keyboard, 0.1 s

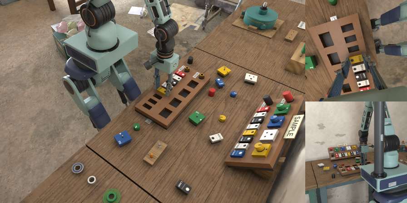R 55 725 744, 0 100 0, -80 0 60, 45. Base. Camera 777, 1 74 68, 100 -2 0

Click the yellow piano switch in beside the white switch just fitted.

> z15
